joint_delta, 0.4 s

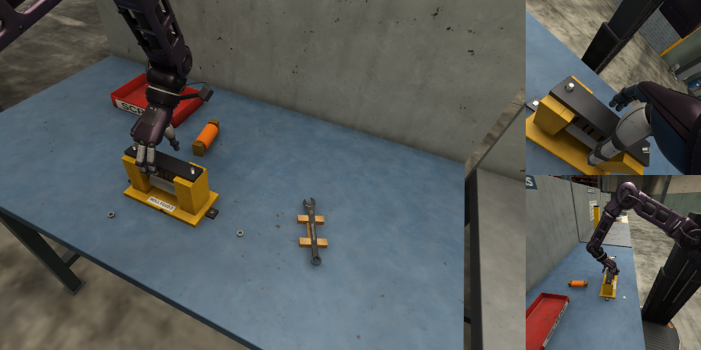R joints 5 118 -84 93 -13 63 8, 81 -495 123, 0 -1 -100, -13 99 -1, 69, tips 13 -8 104, 20 73 105, 5 75 105, -8 34 55, -18 33 50. Torso joints 740. Base. Camera -326 -208 573, 34 -60 -72, -84 -54 5

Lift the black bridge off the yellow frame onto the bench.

R499501501501499498501493t500499500i500492500m500492500r500500500l500500499 B500500500
